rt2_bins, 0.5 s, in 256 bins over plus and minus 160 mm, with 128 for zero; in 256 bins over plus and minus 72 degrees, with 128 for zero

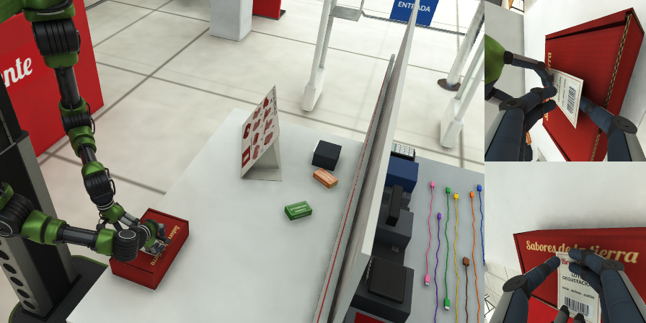R 497 40 105, 6 44 -89, 2 -90 -44, 12, tips 0 -16 146, 12 13 146, -12 12 146. L 409 27 113, 77 -4 -64, -64 0 -77, 27, tips 0 24 144, 12 -21 146, -12 -21 147. Base. Camera 1021 -730 1261, -23 73 -65, 94 35 6

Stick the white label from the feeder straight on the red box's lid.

0 128 128 128 128 128 128 202 128 128 128 128 129 128 128 132 128 118 128 130 128 128 128 190 128 126 129 128 128 128 128 128 128 128 128 128
